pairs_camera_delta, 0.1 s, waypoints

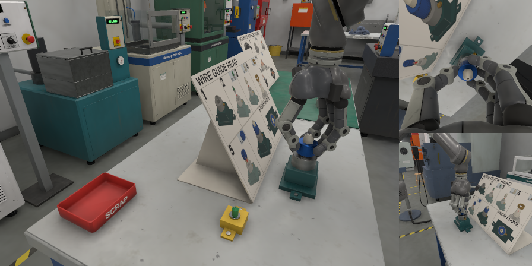R 243 21 564, 0 89 45, 99 -5 9, 37, tips 0 -26 175, 30 14 175, 0 34 179, -30 14 174. Base. Camera 1236, 0 -89 -46

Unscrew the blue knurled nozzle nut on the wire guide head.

position x=+4 y=+2 z=-3 rotation rx=+0.1 ry=-45.6 rz=-22.9 grip=-14 thumb thumb_x=+0 thumb_y=+23 thumb_z=-8 index index_x=+0 index_y=-2 index_z=+0 middle middle_x=+0 middle_y=-26 middle_z=-6 ring ring_x=+0 ring_y=-1 ring_z=+0 | base forward=+0 left=+0 turn_left=-0.1
